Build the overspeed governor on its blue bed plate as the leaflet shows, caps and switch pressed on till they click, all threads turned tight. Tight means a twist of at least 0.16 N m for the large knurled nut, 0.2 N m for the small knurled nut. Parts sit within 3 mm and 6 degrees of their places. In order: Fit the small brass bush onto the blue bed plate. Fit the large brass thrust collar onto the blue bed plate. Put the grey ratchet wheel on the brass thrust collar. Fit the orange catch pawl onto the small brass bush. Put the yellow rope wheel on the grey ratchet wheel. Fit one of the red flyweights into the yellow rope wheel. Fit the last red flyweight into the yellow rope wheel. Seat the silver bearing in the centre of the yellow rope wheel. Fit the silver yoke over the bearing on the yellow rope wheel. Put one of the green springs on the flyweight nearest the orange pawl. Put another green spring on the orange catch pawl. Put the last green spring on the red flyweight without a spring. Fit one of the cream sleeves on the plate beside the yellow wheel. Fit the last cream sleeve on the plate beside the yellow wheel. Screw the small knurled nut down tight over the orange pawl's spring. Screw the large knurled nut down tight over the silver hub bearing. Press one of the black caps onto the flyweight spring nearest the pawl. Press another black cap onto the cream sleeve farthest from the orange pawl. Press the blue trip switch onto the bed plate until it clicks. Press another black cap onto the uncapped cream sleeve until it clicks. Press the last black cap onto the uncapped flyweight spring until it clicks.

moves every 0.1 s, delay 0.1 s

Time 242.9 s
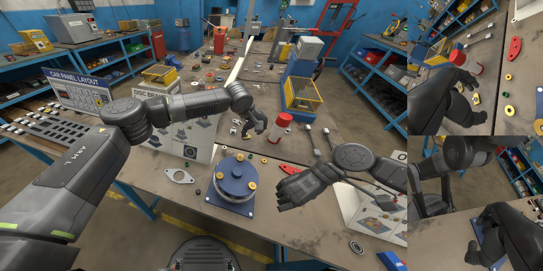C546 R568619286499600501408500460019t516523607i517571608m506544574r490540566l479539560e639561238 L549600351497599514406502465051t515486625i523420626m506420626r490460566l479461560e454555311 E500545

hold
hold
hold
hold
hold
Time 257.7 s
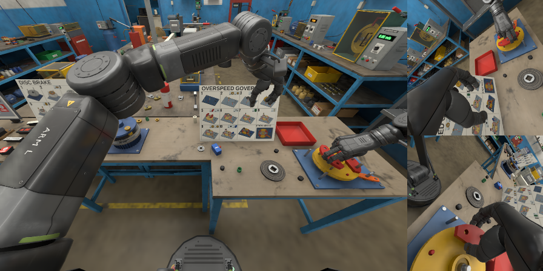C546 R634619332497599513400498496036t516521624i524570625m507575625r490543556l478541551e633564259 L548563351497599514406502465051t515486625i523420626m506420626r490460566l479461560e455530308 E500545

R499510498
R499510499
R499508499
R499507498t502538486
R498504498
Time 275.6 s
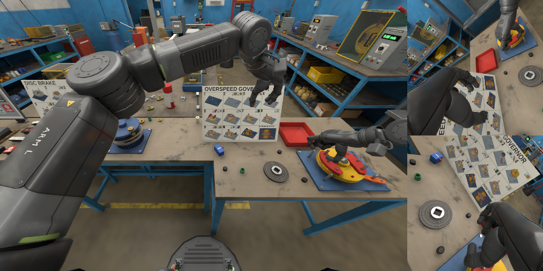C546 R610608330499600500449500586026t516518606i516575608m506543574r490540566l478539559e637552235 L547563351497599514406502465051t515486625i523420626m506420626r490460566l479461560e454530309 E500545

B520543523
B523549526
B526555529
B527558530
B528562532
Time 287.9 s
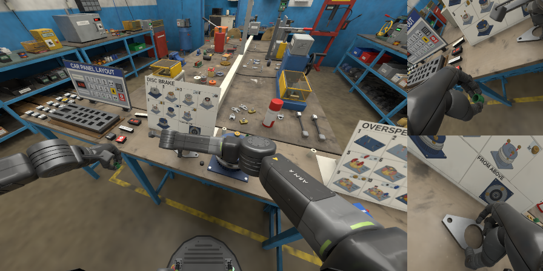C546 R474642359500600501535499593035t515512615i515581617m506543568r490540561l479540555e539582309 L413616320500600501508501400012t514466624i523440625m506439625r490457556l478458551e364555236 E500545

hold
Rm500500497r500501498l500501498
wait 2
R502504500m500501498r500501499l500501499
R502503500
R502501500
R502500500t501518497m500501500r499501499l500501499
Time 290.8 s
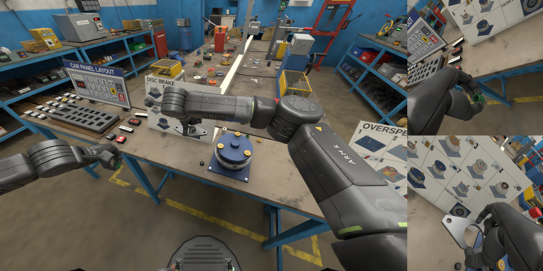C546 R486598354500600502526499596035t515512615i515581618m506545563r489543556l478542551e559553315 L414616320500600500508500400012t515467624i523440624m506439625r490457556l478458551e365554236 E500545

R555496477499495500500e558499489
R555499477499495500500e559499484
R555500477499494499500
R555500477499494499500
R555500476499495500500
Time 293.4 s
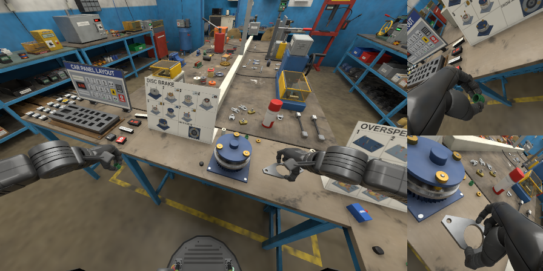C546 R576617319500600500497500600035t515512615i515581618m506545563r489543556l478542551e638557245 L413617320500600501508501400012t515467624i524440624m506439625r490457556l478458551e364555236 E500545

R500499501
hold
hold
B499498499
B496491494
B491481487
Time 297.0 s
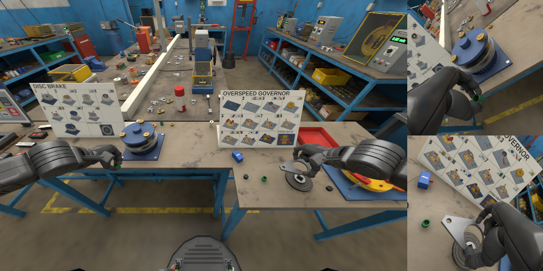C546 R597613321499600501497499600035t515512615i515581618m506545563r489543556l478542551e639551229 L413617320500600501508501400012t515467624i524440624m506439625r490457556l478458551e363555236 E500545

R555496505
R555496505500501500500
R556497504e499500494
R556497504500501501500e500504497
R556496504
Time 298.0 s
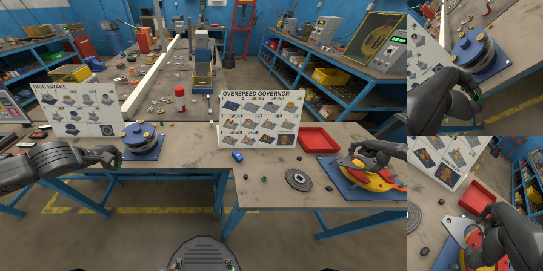C546 R651612326497600500498500600035t515512615i515581618m506545563r489543556l478542551e638552227 L413617320500600501508501400012t515467624i524440624m506439625r490457556l478458551e363555237 E500545

R548502504
R536508503
R522511501t502518496
R509508500 Lt500487496i498505499m501506497
R502502500
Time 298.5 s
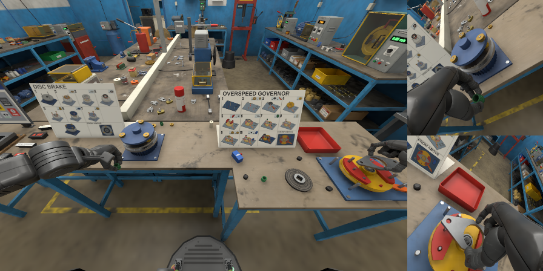C546 R672615327496600500499500600035t515512615i515581618m506545563r489543556l478542551e638554238 L413617320499600501508501400012t515467624i524440624m506439625r490457556l478458551e363555236 E500545

hold
hold
hold
hold
hold
hold
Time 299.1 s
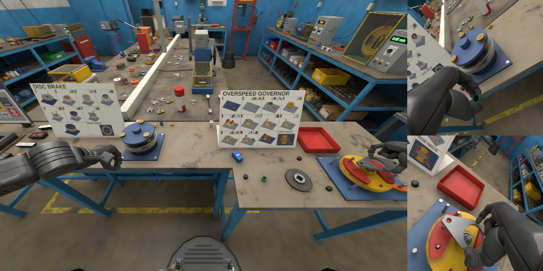C546 R673616327496600500499500600035t516513615i515581618m506545563r489543556l478542551e638555238 L413617320499600501508501400013t515467624i523439625m507439625r490457556l478458551e363555236 E500545

R498497500
hold
hold
hold
R500499500500499502500
R500500501499498503500
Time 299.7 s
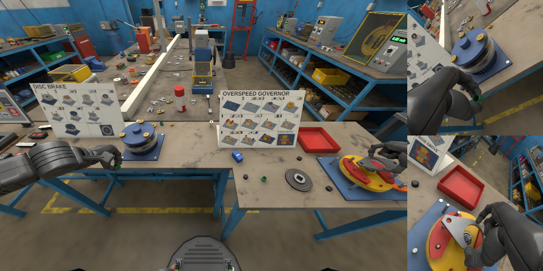C546 R673616327496600500499500600035t516513615i515581618m506545563r489543556l478542551e638555238 L413617320499600501508501400013t515467624i523439625m507439625r490457556l478458551e363555236 E500545

R500503501
R498505501
R499505500
R498505499
R499505499
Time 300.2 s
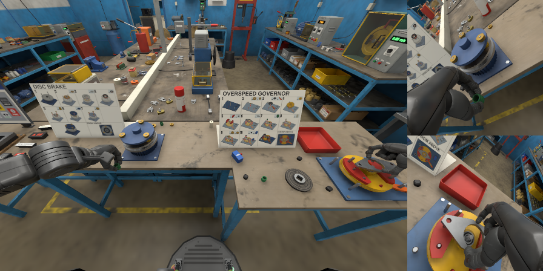C546 R674619327494600499497501600035t516513615i515581618m506545563r489543556l478542551e638556241 L413617320499600501508501400013t515467624i523439625m507439625r490457556l478458551e363555236 E500545

R499506500
R499507501
R499509500
R499508500
R499506500
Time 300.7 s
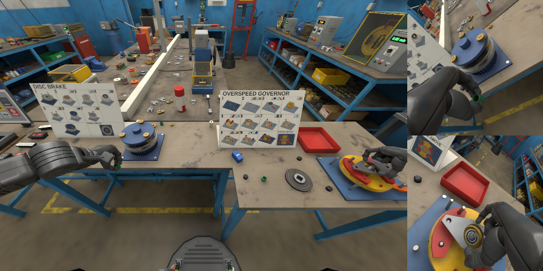C546 R674624327494600499497501600035t516513615i515581618m506545563r489543556l478542551e638556242 L413617320499600501508501400013t515467624i523439625m507439625r490457556l478458551e363555236 E500545

R498504500t500518496
R499503500
hold
hold
hold
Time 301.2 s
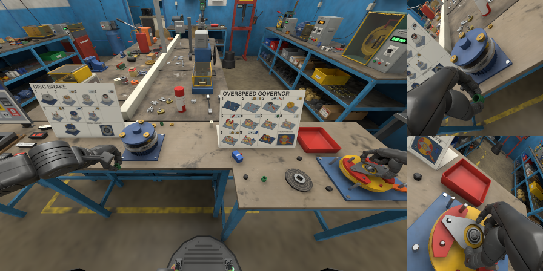C546 R674626327494600499497501600035t515513615i515581618m506545563r489543556l478542551e638557243 L413617320500600501508501400013t515467624i523439625m507439625r490457556l478458551e363555236 E500545

Rt500509498i501491498
Rt501500500i500499500
Rt500499502i500501502
Rt500499503i500502504
Rt500498505i500503505
Rt500497505i500503505
Rt500497504i500503504 Lt502487496i500506498m499507497
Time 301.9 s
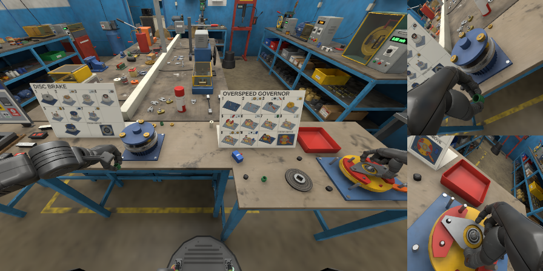C546 R674625327494600499497500600039t516510619i515584622m506545563r489543556l478542551e638557243 L413617320500600501508501400013t515467624i523439625m507439625r490457556l478458551e363555237 E500545

R499499500i500501503
R499494500t500500501i500500502
R499488501t499500501i500499501
R499482501t500500501i500498499
R499480500t500498501i500500498m500499505r500500503l501498503
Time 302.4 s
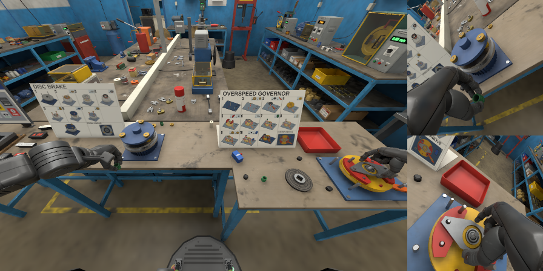C546 R674624327494600499497501600043t515508623i515587626m506545563r489543556l478542551e638556242 L413617320499600501508501400012t516467624i524440625m506439625r490457556l478458551e363555236 E500545

R499485500t500497500i500502498m500498507r500499504l501497504
Ri500503499m500498508r500498507l500499503
Ri500503500m500500506r500499504l501498503
Rt500499500i500502500m500500504r500501503l501498503
Rr500500502
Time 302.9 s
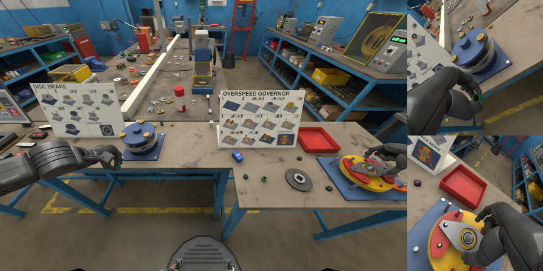C546 R674618327494600499497501600046t515505623i515589624m506543572r490541563l478539556e638555241 L413617320500600501508501400012t516466624i524440625m506439625r490457556l478458551e363555237 E500545

Rt500499500i500501500m500500502
Rt500495501i502505501m499501512l500500501
Rt500490501i505508502m498513534r500500501l500501501
Rt500486500i506513500m499544547
Rt500488499i507511499m501557537r500500502l501501501
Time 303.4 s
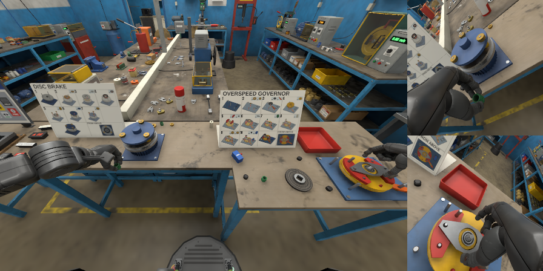C546 R674618327494600499497501600055t515499624i517595625m505544589r490541564l478538558e638556241 L413617320500600501508501400012t516466624i524440625m506439625r490457556l478458551e363555236 E500545

Rm502543516
Rm502525501r500499501l500500501
Rm500510499
hold
Rm500502500
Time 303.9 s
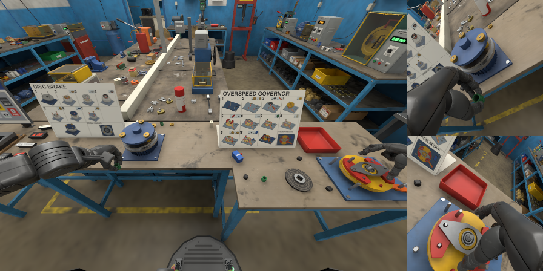C546 R674618327494600499497501600096t515488623i524606624m506605625r490540566l478539559e638556241 L413617320500600501508501400012t516466624i524440625m506439625r490457556l478458551e363555236 E500545

hold
R497494500t500509501i500496501m500496500
R490481500500498500500t500514501i500491501m500490500
R477472500500497500500t500515501i500488501m500488500
R456476499500495499500t500513500i500488500m500488500
R439485498500494499500t500513500i500489500m500488500
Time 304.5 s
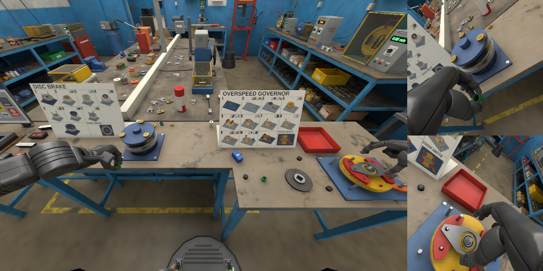C546 R670613327494600499495501600081t515501624i524596626m506597625r490540566l478539559e638554237 L413617320499600501508501400012t516466624i524440625m506439625r490457556l478458551e363555236 E500545

R431493497500493499500t500514500i500489500m500488500e500496476 Lt500487496m500506498
R430497498500492500500t500514500i500489500m500488500e499499481
R429499499501491500500t500511500i500489500m500488500
R429500499500491500500t500502500i500489500m500488500
R430500498500491499500t500501500i500494500m500495500
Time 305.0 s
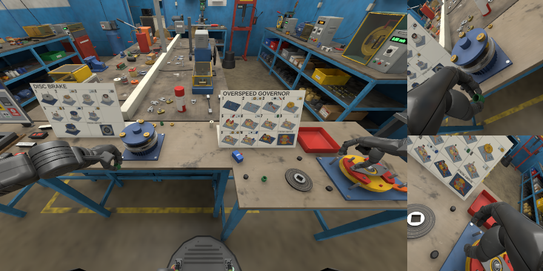C546 R637609326496600499483500598042t515521624i524578626m506578625r490540566l478539559e638552226 L413617320500600501508501400012t515466624i524440625m506439625r490457556l478458551e363555237 E500545

R429500498500490499500t500498500i500499500m501500500
R430499498501490500500t500505499i500498499m500499499r500500499
R430499498500490500500t500502500i500498500m500498500r500501500
R431499498500490500500t500502500i500497500
R430501499500491499500t500499500i499500500m500500501
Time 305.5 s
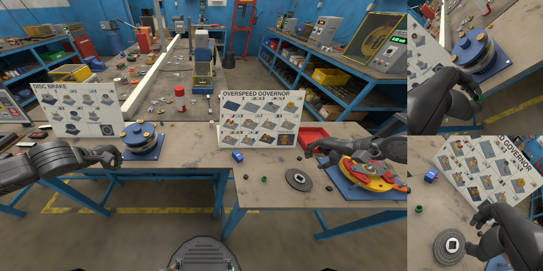C546 R602609323498600499467500594033t515523624i524571625m506572625r490540566l478539559e639552229 L413617320500600501508501400012t515466624i524440625m506439625r490457556l478458551e364555237 E500545

R431505499501492499500i499500500m500499500
R436514499501492500500t500500501i500501500r500499500
R454533499500493500500t500501500i501500500
R473548499500494500500t500501500
R488549499500495500500
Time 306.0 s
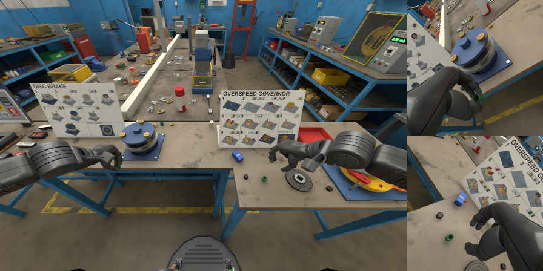C546 R570615322500600500453500588033t515523625i524571625m506570625r490540566l478539560e638557246 L413617320500600501508501400012t515466624i524440625m506439625r490457556l478458551e364555236 E500545

R497537499
R500519500
R501506500
hold
hold
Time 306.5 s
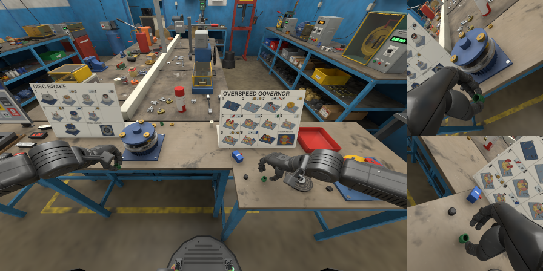C546 R567631322500600500450500586032t515524624i524571625m506570625r490540566l478539560e637562251 L413617320500600501508501400012t515466624i524440625m506439625r490457556l478458551e364555236 E500545

hold
hold
hold
R502500501
hold
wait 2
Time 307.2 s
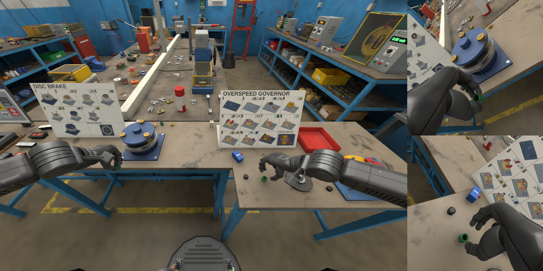C546 R568631322500600500450500586032t515524624i524571625m506570625r490540566l478539560e637562251 L413617320500600501508501400012t515466624i524440625m506439625r490457556l478458551e364555236 E500545

R500507500500499500500
R500515500
R500518500e499503505
R500517501e499502506 Lt502487496i498507498
R500513501
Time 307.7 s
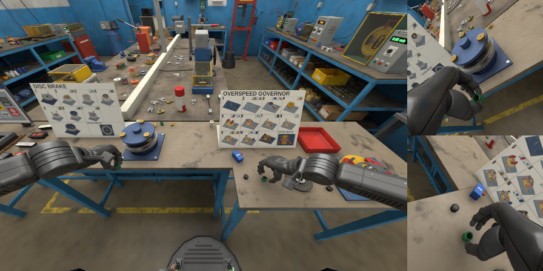C546 R567636322500600500449500586032t515524624i524571625m506570625r490540566l478539560e637563252 L413617320500600501508501400012t515466624i524440625m506439625r490457556l478458551e364555236 E500545

R500510500t500502500i500497500m500497500
R500506500t500504500i500495500m500495500
R500504500t500504500i500495500m500495500
Rt500504500i500495500m500495500
Rt500504500i500495500m500495500
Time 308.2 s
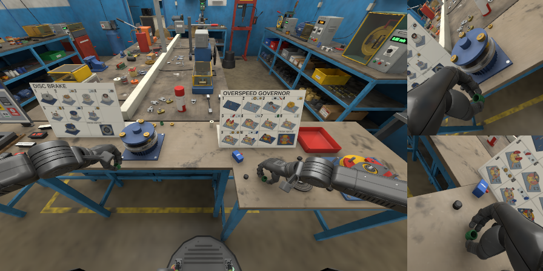C546 R567640322500600500449500586023t515527624i524566625m506565625r490540566l478539560e636564253 L413617320500600501508501400012t516466624i523439625m506439625r490457556l478458551e364555236 E500545

Rt500504500i500495500m500495500
Rt500504500i500495500m500495500
Rt500499500i500495500m500497500
Rt500501500i499499500m500499500
Rt500508498i499498499m500497498r500501499l501500499
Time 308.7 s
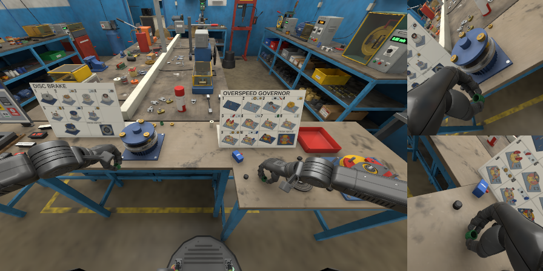C546 R567640322500600500449500586016t515529625i524559626m506560626r490540566l478539560e636564253 L413617320500600501508501400012t516466624i523439625m506439625r490457556l478458551e364555236 E500545

Rt501514496i499496498m500495497r500500497l501500497
Rt501516495i499494497m500494497
R500497500t501514496i499493498r500500497l501501497
R500492500m499493497r500500497l501501497
R499485503r500500497
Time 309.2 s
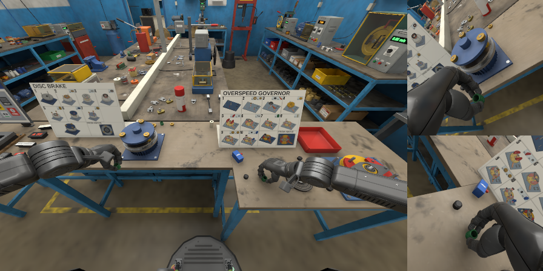C546 R567640322500600500449500586013t516532624i524560625m507560625r490540563l479539556e636564253 L413617320500600501508501400012t516466624i523439625m506439625r490457556l478458551e364555236 E500545

R497480507r500500497l500500498 Lt500488496
R493477513
R489475520i498493497r500501497l500500498
R485473527
R482470532
